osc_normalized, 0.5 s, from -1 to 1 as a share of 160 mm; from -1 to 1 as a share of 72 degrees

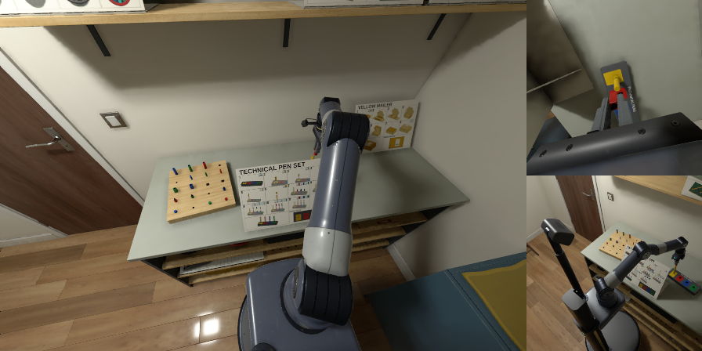R 638 -235 1017, 0 0 -100, 100 -9 0, 14. Base. Head -9 49. Camera 18 140 1598, 64 -11 -76, -16 -99 0

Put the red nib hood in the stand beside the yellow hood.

[0.003, -0.327, -0.445, -0.001, -0.002, -0.017, 0.99, 0.000, 0.000, 0.000, 0.000, 0.000]
